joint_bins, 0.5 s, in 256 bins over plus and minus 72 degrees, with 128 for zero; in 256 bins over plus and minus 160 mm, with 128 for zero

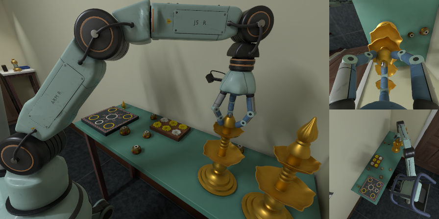R joints 52 26 59 5 89 -10, 349 -434 261, -6 -2 -100, 74 -67 -3, 36, tips 0 -28 147, 22 13 145, -20 12 146. Torso joints 153. Base. Camera -84 -514 489, 72 55 -44, 61 -80 0

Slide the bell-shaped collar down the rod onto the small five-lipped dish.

128 129 119 128 136 128 96 128 122 128 135 132 129 121 131 128 128 128 128 128
